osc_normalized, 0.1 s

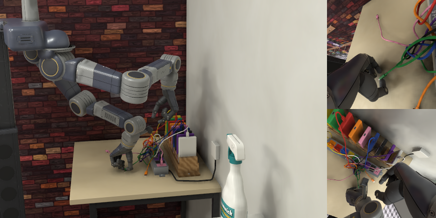R 477 -177 237, -61 25 -75, 72 -22 -66, 9, tips 15 29 124, 15 64 125, 6 44 75, -10 40 66, -22 39 59. L 352 -112 -1, 3 -16 -99, 37 -91 16, 7, tips 17 -31 106, 18 -63 108, 6 -44 74, -10 -40 66, -21 -39 59. Base. Camera -204 -1754 739, 40 88 -26, 91 -41 -1

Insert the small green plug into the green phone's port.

[0.000, 0.000, 0.000, 0.000, 0.000, 0.000, 0.80, 0.000, 0.000, 0.000, 0.000, 0.000, 0.000, 0.000, 0.000, 0.000, 0.000, 0.000, 0.000, 0.000, 0.000, 0.000, -0.005, -0.003, -0.004, 0.018, 0.034, -0.002, 0.93, 0.000, 0.000, 0.000, 0.001, 0.010, 0.000, 0.000, 0.000, 0.000, 0.000, 0.000, 0.000, 0.000, 0.000, 0.000, 0.000, 0.000, 0.000]
